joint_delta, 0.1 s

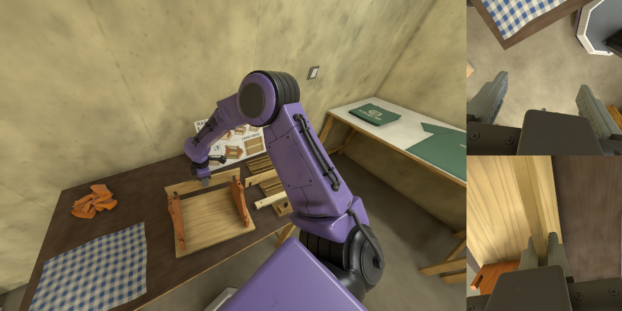R joints 134 7 11 97 -7 -47 -41, 524 -208 152, -1 0 -100, 95 -32 0, 14. L joints 106 102 92 131 -31 -134 30, 330 401 299, 0 0 -100, -77 -64 0, 94. Torso joints 825. Base. Head -38 44. Camera 115 -49 725, 57 -44 -69, -61 -79 0

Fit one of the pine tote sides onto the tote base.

R474490502490494524500487 L500501500501501500500500 B500500500
